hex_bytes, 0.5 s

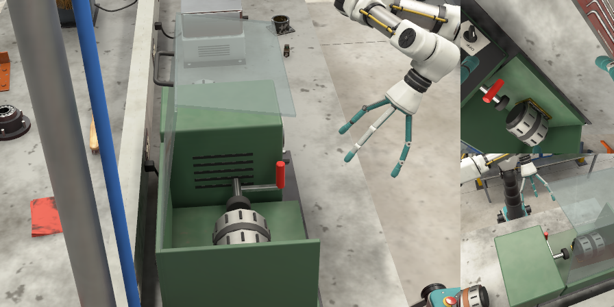R 278 1017 1368, -55 82 -15, 37 8 -93, 175, tips 0 -96 200, 83 48 200, -83 48 200. Camera 2116, -2 59 81, 100 4 0

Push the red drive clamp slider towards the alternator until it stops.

6FD8459C17FD68875D000800800800800800800800800800
